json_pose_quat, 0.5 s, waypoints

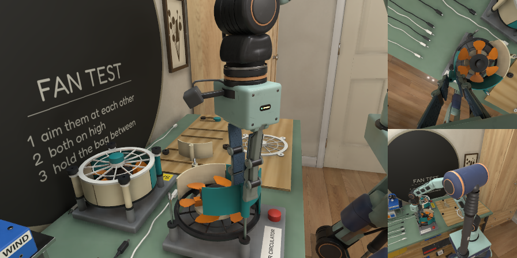R 387 364 186, 0 0 -100, 71 -70 0, 23. Base. Camera 321 748 442, 35 -87 -36, -94 -35 -6
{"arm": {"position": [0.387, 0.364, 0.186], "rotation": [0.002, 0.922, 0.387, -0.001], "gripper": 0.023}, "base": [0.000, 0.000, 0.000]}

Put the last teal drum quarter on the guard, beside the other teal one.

{"arm": {"position": [0.387, 0.363, 0.136], "rotation": [0.000, 0.924, 0.383, -0.002], "gripper": 0.000}}
